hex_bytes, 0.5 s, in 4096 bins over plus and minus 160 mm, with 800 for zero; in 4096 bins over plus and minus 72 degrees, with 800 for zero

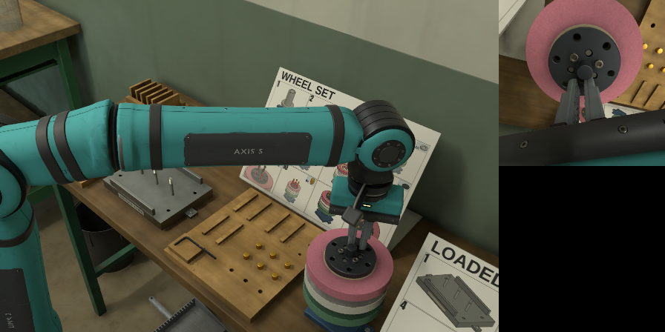R 188 634 586, 0 100 1, -97 0 25, 8. Base. Camera 1644, 0 62 78, 100 0 0

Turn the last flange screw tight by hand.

8157CC8007FC80BD50FFF800800800
